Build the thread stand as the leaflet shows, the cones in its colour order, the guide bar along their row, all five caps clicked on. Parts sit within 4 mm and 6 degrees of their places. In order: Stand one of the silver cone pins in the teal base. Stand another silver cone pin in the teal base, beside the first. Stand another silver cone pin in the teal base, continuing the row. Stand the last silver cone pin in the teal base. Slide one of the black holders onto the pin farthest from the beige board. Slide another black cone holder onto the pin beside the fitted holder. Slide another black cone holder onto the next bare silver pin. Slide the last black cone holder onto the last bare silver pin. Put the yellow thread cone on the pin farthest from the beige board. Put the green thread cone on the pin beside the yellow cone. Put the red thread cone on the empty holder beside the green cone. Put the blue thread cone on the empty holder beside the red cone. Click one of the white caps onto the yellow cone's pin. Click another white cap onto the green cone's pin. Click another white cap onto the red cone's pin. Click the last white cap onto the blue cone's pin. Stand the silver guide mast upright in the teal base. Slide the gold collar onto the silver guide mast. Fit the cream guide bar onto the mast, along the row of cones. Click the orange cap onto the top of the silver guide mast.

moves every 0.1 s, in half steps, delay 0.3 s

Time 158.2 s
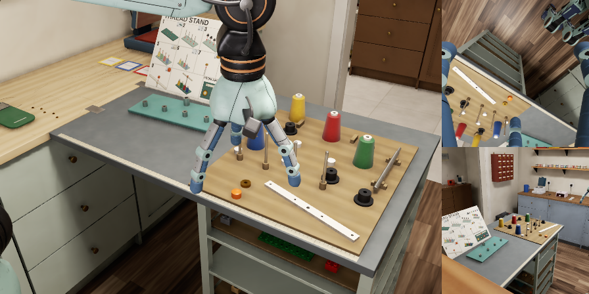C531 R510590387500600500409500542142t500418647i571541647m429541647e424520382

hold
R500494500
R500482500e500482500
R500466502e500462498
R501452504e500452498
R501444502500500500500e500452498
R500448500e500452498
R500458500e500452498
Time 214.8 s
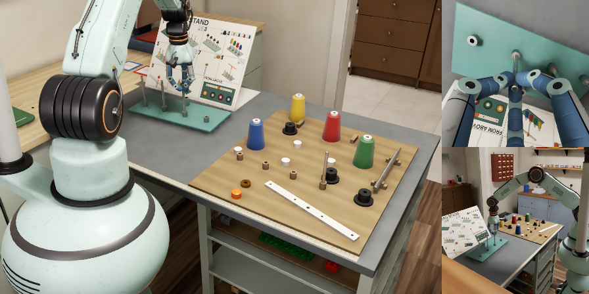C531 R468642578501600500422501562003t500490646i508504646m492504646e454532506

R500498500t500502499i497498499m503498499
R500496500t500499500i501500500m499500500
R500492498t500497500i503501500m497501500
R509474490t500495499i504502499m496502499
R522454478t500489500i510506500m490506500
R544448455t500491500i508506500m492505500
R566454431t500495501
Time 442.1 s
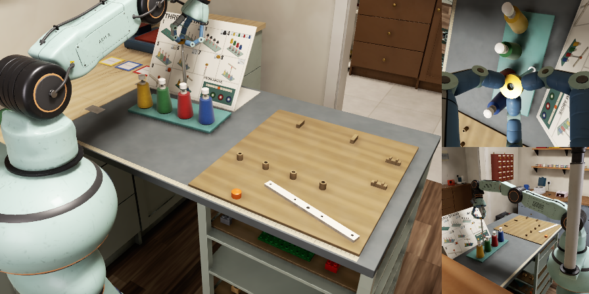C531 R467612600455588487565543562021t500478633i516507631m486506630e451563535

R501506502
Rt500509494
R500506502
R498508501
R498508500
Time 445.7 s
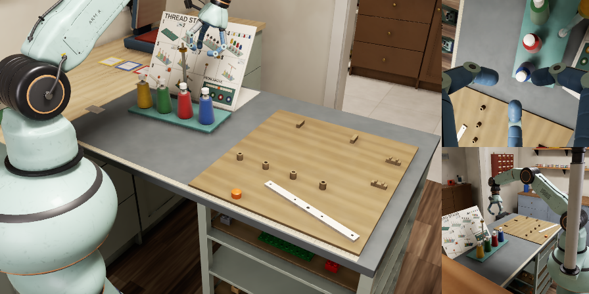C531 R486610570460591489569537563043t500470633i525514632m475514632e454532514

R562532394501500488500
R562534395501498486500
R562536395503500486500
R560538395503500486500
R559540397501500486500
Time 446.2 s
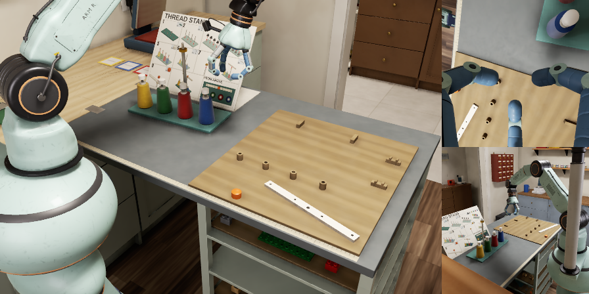C531 R504618540470595492572528564043t500470633i525515632m475514632e458524499

R559542399501500486500
R562544395503500486500
R561546397503500488500
R561548397503500488500
R559550399501500488500
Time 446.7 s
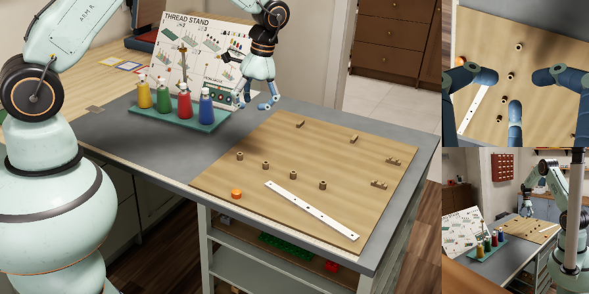C531 R521629511482598495575517564043t500470633i525515632m475514632e464522486

R559554401501500488500
R558556403503500488500
R558562403502500490500
R557568409500500492500
R553572416500500492500
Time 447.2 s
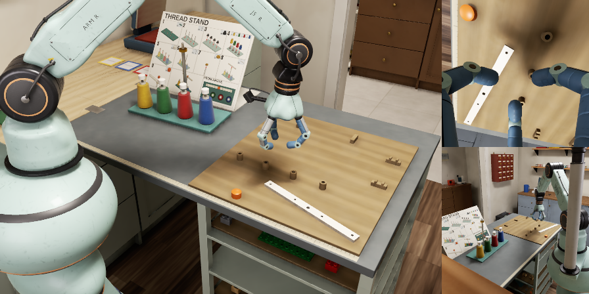C531 R538643483492600498576507565043t500470633i525515632m475514632e475528474

R538568437501500494500
R524560458501500496500
R512536482
hold
hold
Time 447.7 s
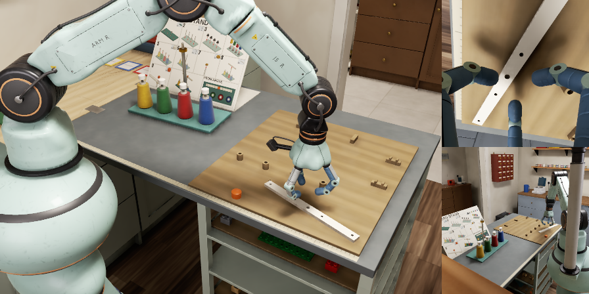C531 R552661459498600500576501565043t500470633i525515632m475514632e486543461

R500500502
R500504500
R501514502
R503522503500500498500
R501522502
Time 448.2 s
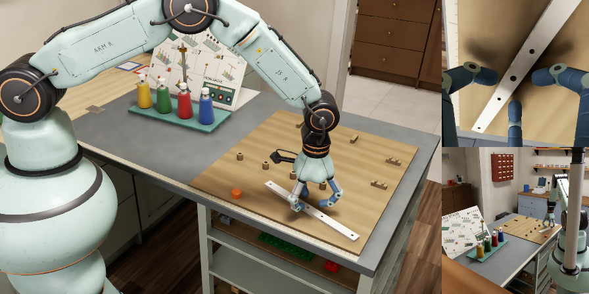C531 R554666457499600500576500565043t500470633i525515632m475514632e488547460

R500516500
R500508500
hold
hold
Rt500509500
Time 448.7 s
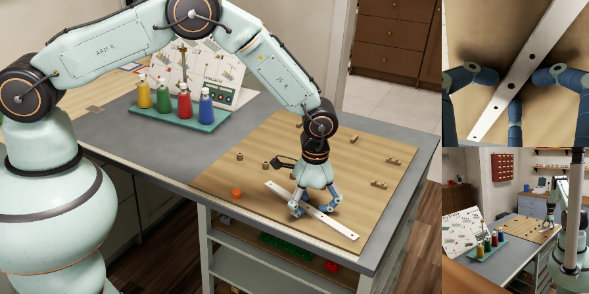C531 R554670457500600501576500565043t500470633i525515632m475514632e490550460

Rt500510502
Rt500510502
Rt500511500
Rt500512498
R502502500t500514496
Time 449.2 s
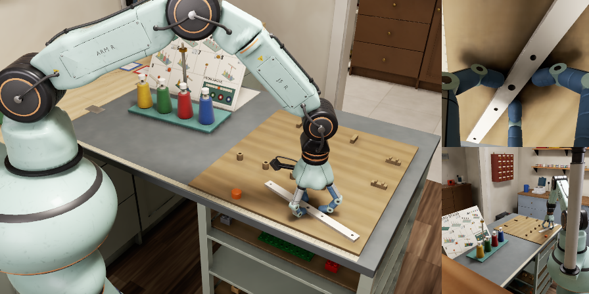C531 R554671457500600501576500565038t500478634i525515632m475514632e490550460

Rt500515494
Rt500516492
Rt500516491
Rt500516491
hold
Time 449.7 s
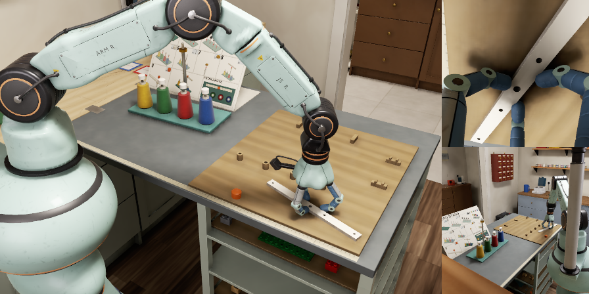C531 R554670457500600500576500565036t500487635i525520633m474520633e490550460

hold
R490484516
R479464536
R463448561500496500500
R450442583
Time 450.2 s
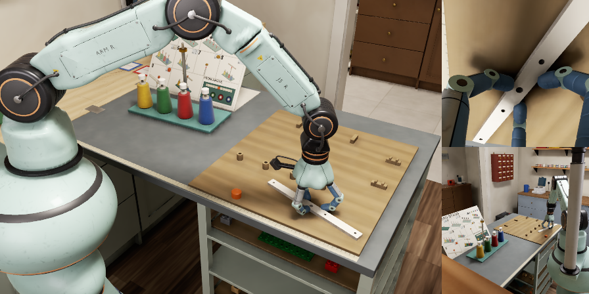C531 R554670457500600501576500565036t500490635i525523633m474522633e490550460

R443444593500496500500
R442446595500494500500
R442448595502492500500
R440448599502492500500
R441450599502492500500
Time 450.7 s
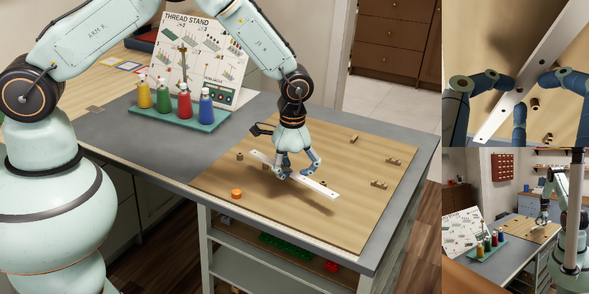C531 R542656478501600500574499567036t500490635i525523633m474522633e480535470

R441450599502492500500
R440452597502492500500
R440452599502490500500
R440454599502490500500
R441454599502490500500
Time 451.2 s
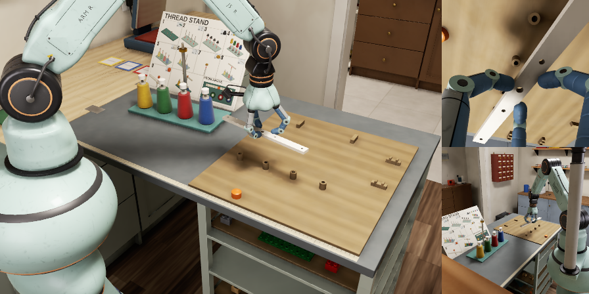C531 R525642505502600501569498573036t500490635i526523633m474522633e465521482

R441454599502490500500
R440454599502490500500
R439456601502490500500
R441456601504492501500
R441458599504492501500
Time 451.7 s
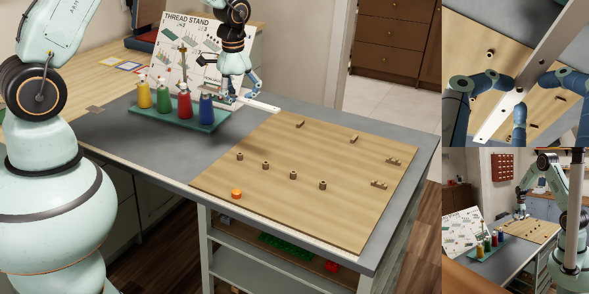C531 R508629532503600502561497579036t500490635i526523633m474522633e451514491

R439458603502490500500
R439460601502492500500
R439462603502492500500
R439464601502492500500
R439466601502494500500
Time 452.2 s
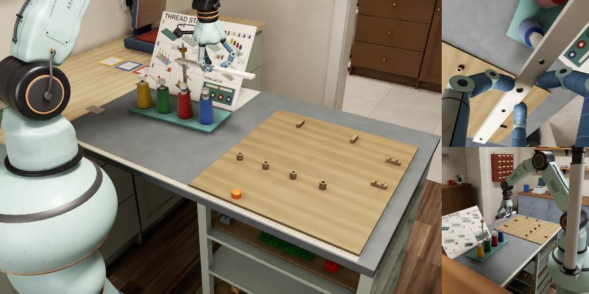C531 R491617560503600504554495584036t500490635i526523633m474522633e441512499

R436470604502496500500
R440478599502496500500
R452494579502496500500
R466508558
R482508531
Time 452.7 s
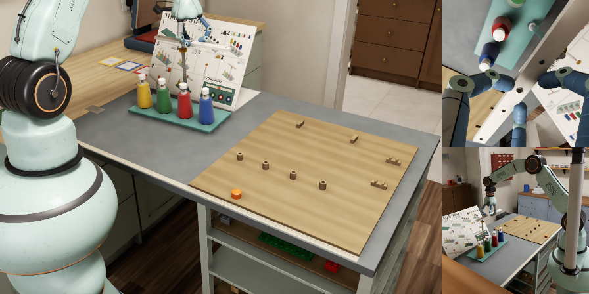C531 R474608588503600504550495587036t500490635i526523633m474522633e434517511

hold
hold
hold
R500506500500500502500
R500512502497500503500
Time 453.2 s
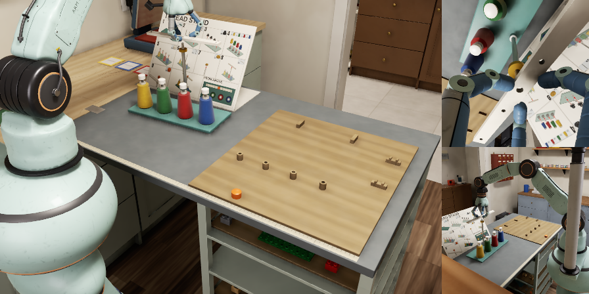C531 R467608598503600505548494587036t500490635i526523633m474522633e432523519

R500514500
R500512500
hold
R500502500
hold
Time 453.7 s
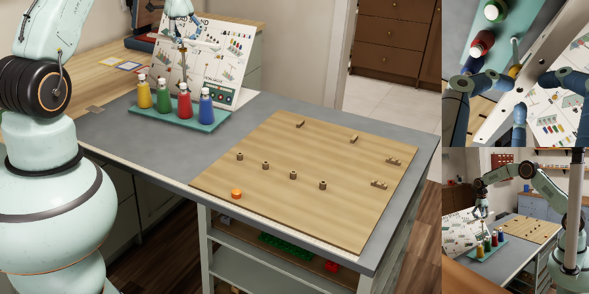C531 R467611598501600504548496587036t500490635i526523633m474522633e433524520

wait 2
R500500500
R500502500
R500504500
R500504500
R500504500
R500504500
R500506500
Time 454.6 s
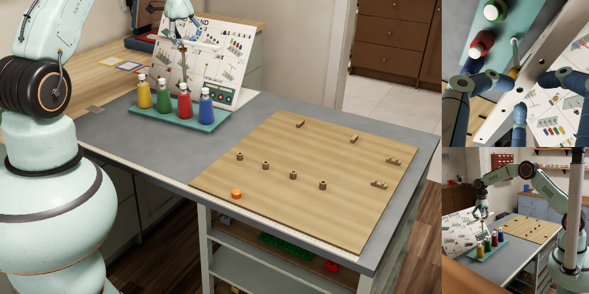C531 R467612598501600504548496587036t500490635i526523633m474522633e433524520

R500506500
R500508500
R500510498
R500510498
R500508500
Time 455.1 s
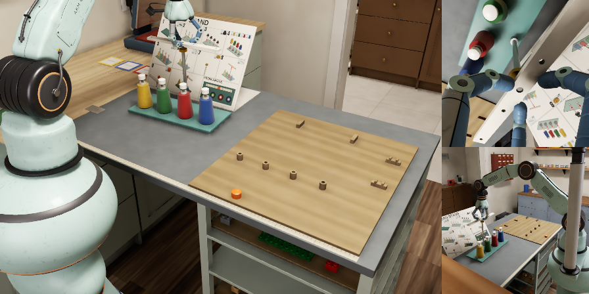C531 R467613598501600504548496587036t500490635i526523633m474522633e433525520

R500508500
R500506500
R500504500
R500504500
hold
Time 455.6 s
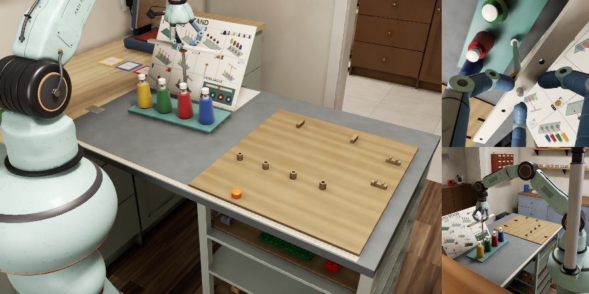C531 R467616598501600504548496587036t500490635i526523633m474522633e433525521

hold
R501500504t500501500i500496500m500496500
R503500507t500499500i499500500m500499500
R504500507t500498500i502501503m498501503
R505500505t500497499i504503505m496503505
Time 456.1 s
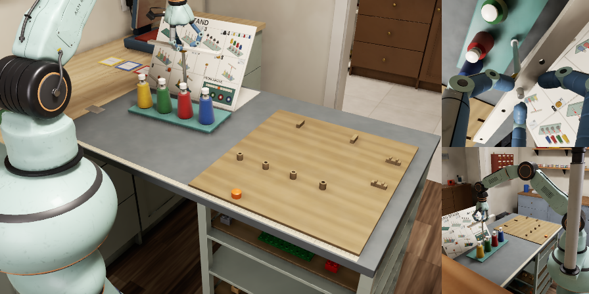C531 R467616598501600504548496587036t500490635i526523633m474523633e433525521

R504500507t500486499i507502510m494502510
R503500507t500479498i510500510m491500510
R503500507t500484498i504496503m496496503
R505496505t500494498i498493495m502494495
R505476495t500501499i494493490m506493490
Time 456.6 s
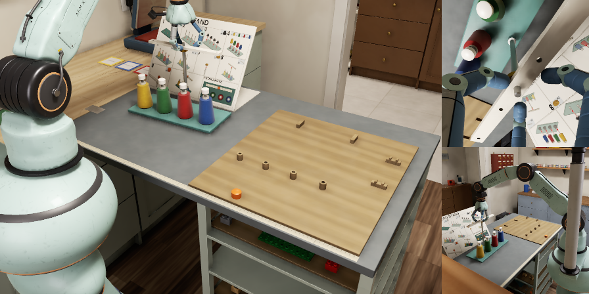C531 R469616600501600504548496587052t500480635i531526641m469525641e434527522

R508456475500498500500t500501500i493494490m507494490
R519458439500496500500i494496494m505496494
R529478404500496500500t500502498
R536500385500494502500t500501499
R536518383500492502500i500499500
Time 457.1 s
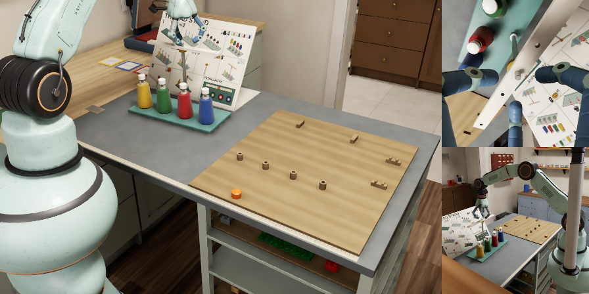C531 R470610597501600504547496588047t500470633i528517634m473516634e434525520

R536530381500492502500t500499501
R536534383500492502500
R536538385500490502500
R535542387498490501500
R535546387498490501500
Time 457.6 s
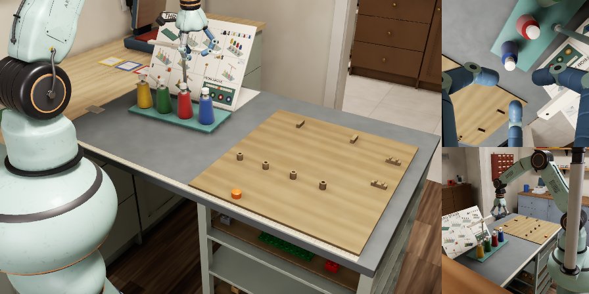C531 R480613565499600505542495591043t500471633i526515633m474515633e435511502

R535548389500490502500
R533550387500490502500
R533550389500490502500
R534552391500490502500
R534554393498490500500
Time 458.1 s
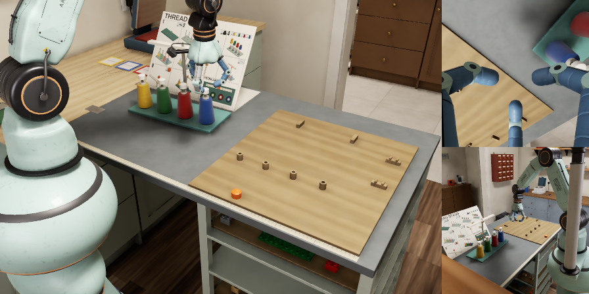C531 R490626534497600506533495594044t500470633i526515633m474515633e439507490

R532556392498490500500
R532558390500490502500
R534558393498492501500
R533562395498492500500
R531564396498494500500
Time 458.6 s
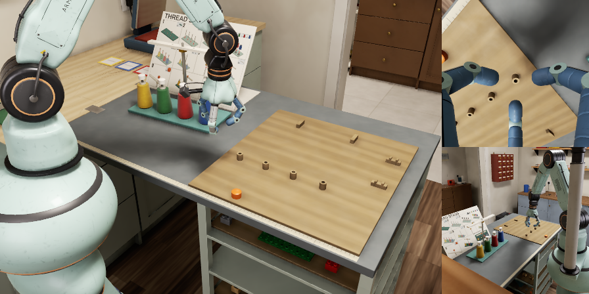C531 R499641504495600506524495597044t500470633i526515633m474515633e450510482

R529564402498494501500
R525558422
R517548446
R508528473
hold
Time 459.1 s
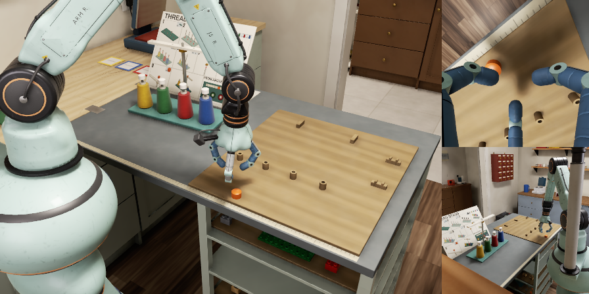C531 R508658476492600506517495598044t500470633i526515633m474515633e467520471

hold
hold
R502516500500498500500t500506500i495498500m504497500
R502530500
R502530500t500505500i495497500m504497500
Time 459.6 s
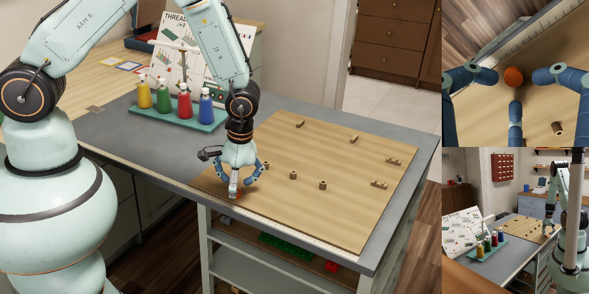C531 R509663471493600505517496598044t500470633i526515633m474515633e473525468

R500522500t500503500i495497500m505498500
R500512500t500503500i495497500m505498500
Rt500503500i495497500m505498500
R500500500t500503500i495497500m504497500
Rt500504500i495497500m504497500
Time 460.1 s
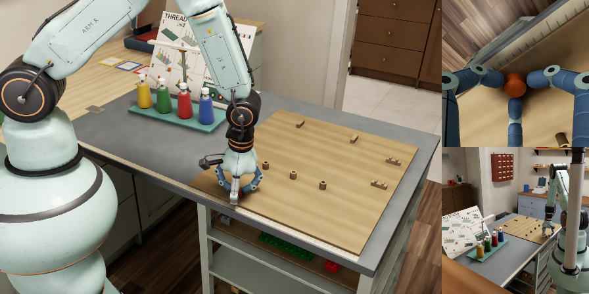C531 R510669471493600505516496599030t500477633i519511633m480512633e476529468

Rt500499499i499499499m501499499
Rt500505496i492495493m508496494
Rt500511492i484491487m516491488
Rt500515491i480490484m520489485
Ri482490486
Rm518490486
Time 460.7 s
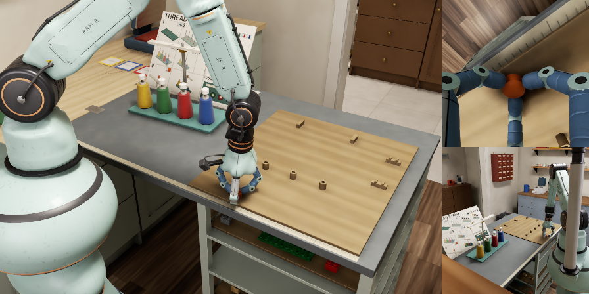C531 R510669471493600505516496599022t500479632i515508633m483509633e476529468

R499496504
R494480517
R487460536
R480444565500498500500
R473438588
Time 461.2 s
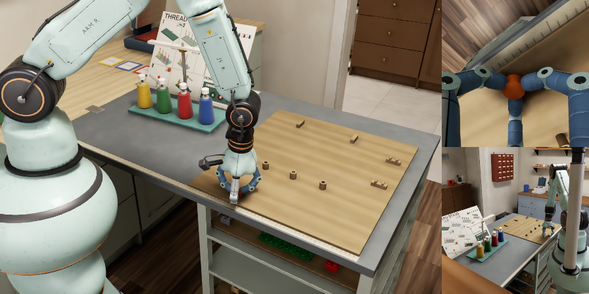C531 R510669471493600505516496599020t500481632i515507631m484509631e476529468

R468438601500496500500
R467440603
R467442603502496500500
R467444605501494502500
R467444605501494502500
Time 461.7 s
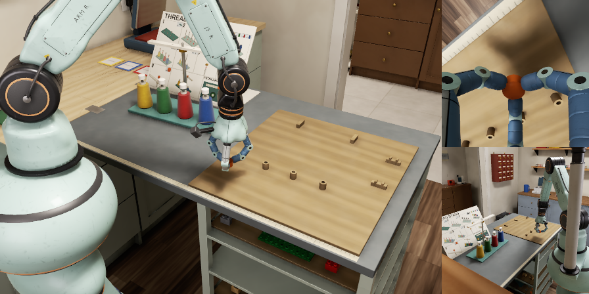C531 R504655490493600505514496599020t500481632i515507631m484509631e463518478

R468444608502494500500
R468446608502494500500t500514490i482491487m518489486
R466448607501494502500
R466448609501494502500
R466450609502494500500
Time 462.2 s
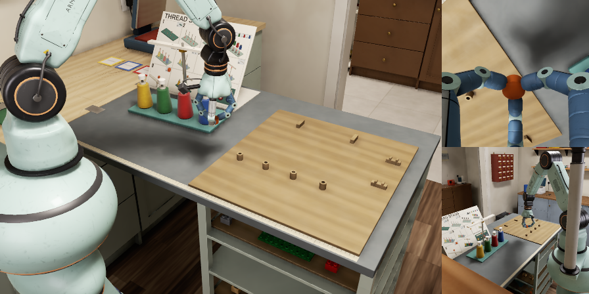C531 R494639519493600504510496599020t500481632i515507631m484509631e449511488

R466450609502494500500
R466452607502494500500
R466454609501494502500
R468454610501496502500
R467456611502496500500
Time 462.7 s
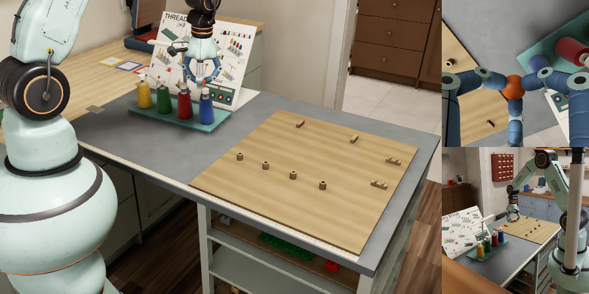C531 R484624549493600504504497600020t500481632i514508631m484509631e440510497

R465458611502496500500
R463464611500496500500
R464472609500496500500
R473490588502498500500
R481506561
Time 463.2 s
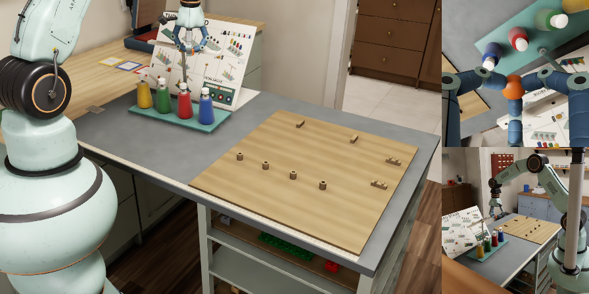C531 R474611579492600503499497600020t500481632i515508631m484509631e436517509

R490508533
hold
hold
hold
R502504500499500496500
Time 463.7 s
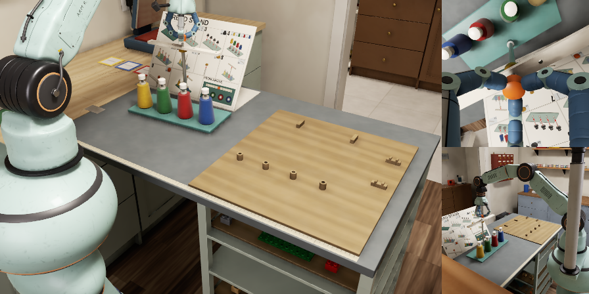C531 R468609600492600503498497600020t500481632i515508631m484509631e436528522

R502506500496500493500
R500508500496500493500
R500508500497500495500
hold
R500502500
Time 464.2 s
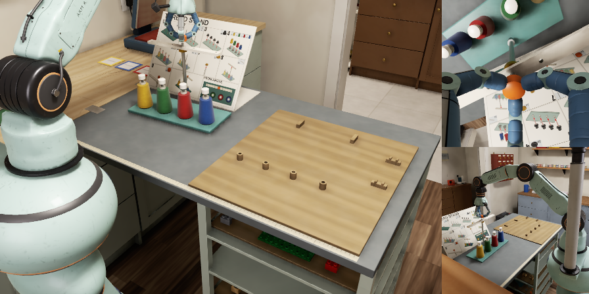C531 R468609600495600502498498600020t500481632i515508631m484509631e435528522

hold
Ri482492488m518488486
hold
R498502500
hold
R500504498
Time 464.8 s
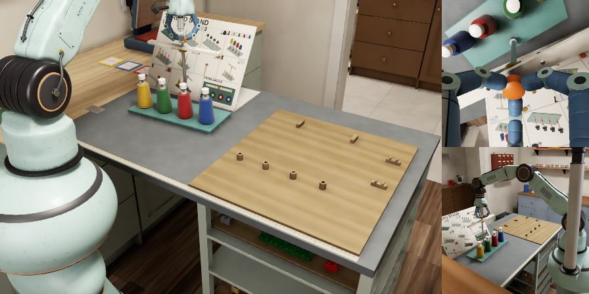C531 R468610600497600501498499600020t500481632i514508631m484509632e435528523

R500504498
R500504500
R500506500
R500508500
R500508500
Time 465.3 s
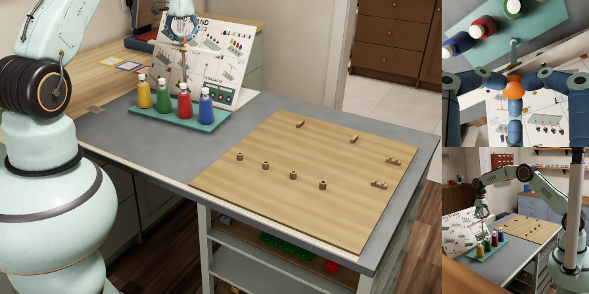C531 R468611600497600501498499600020t500481632i514508631m484509632e435528523

R500510500
R500512500
R500512500
R500514500
R500516500
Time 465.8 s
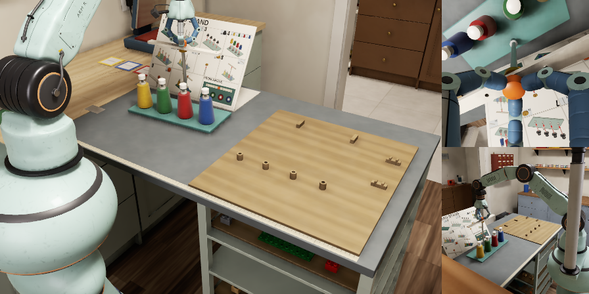C531 R468614600497600500498499600020t500481632i514508631m484509632e435529523

R500518500
R500522500
R500524500t500513493i482489486m519489486
hold
hold
hold
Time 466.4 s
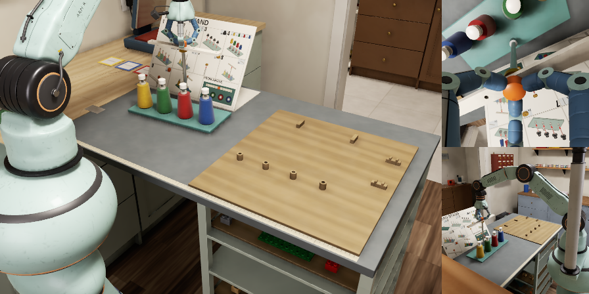C531 R468614600497600501498499600020t500481630i514508631m484509631e435529523

hold
R500508502t500507497i490494494m510494494
R500500502t500500499i499500500m501500500
R501496502t500498500i501501500m498501500
R500492498t500496500i503502500m497502500
R496478491t500490501i510506500m491505500
